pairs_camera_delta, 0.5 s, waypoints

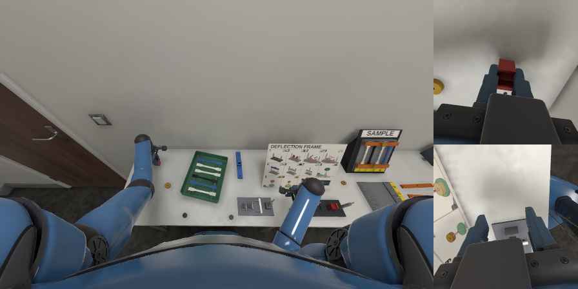R 386 301 764, 1 59 81, 0 81 -59, 60. L -393 112 957, 0 59 81, 1 -81 59, 26. Base. Head 0 54. Camera 897, 0 -59 -81

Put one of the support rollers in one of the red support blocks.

R: position x=-178 y=+11 z=+25 rotation rx=+0.1 ry=-0.3 rz=+0.4 | L: position x=+0 y=+0 z=+0 rotation rx=+0.1 ry=+0.0 rz=+0.0 grip=-26 | base forward=+0 left=+0 turn_left=+0.0
